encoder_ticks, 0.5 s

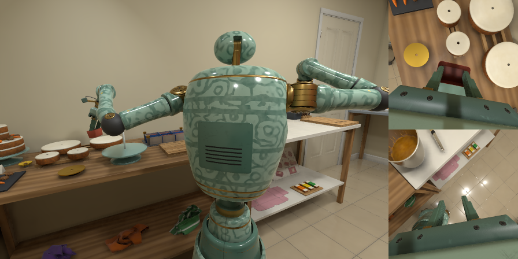R joints 84 68 -43 135 138 -135 96, 409 -293 1110, 40 1 -91, 25 -96 9, 40. L joints 121 146 -80 108 105 -135 107, -10 718 1024, -15 38 -91, 95 32 -3, 46. Torso joints 297. Base. Camera -697 -114 1222, 91 35 -22, 35 -93 -3
3000,2821,1563,3585,3620,513,3141,40,3426,3707,1141,3272,3239,515,3263,46,297,0,0,2048

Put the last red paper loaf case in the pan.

3000,2821,1564,3585,3620,513,3140,40,3455,3634,1061,3435,3289,559,3243,47,296,0,0,2048
